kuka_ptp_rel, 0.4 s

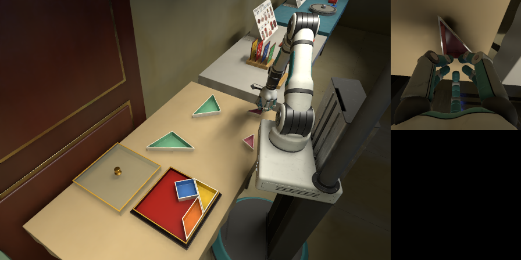R joints 85 41 109 6 29 66, 113 -498 846, 5 -1 -100, -92 -39 -5, 28, tips 0 -22 146, 21 -7 147, 13 18 147, -13 18 147, -21 -6 146. Torso joints 720. Base. Camera 285 783 1805, 14 -71 -69, -98 -21 2

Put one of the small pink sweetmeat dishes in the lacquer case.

PTP_REL {A1 -0.21, A2 2.53, A3 -0.35, A4 -0.14, A5 -2.51, A6 -0.30}
GRIP(28.1)
